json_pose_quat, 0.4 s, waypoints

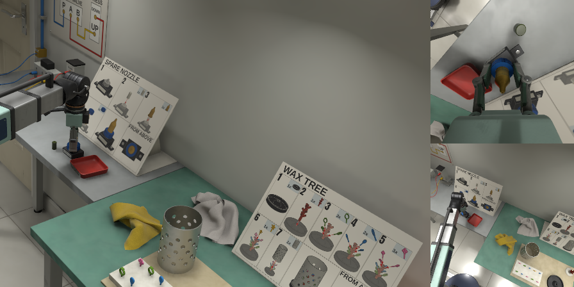R 649 232 43, 0 0 -100, 58 81 0, 44. Camera -167 -1031 922, 69 55 -47, 68 -71 17
{"arm": {"position": [0.649, 0.232, 0.043], "rotation": [0.001, -0.305, -0.952, -0.002], "gripper": 0.044}}

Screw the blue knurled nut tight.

{"arm": {"position": [0.650, 0.233, 0.043], "rotation": [0.001, -0.650, -0.760, 0.001], "gripper": 0.030}}
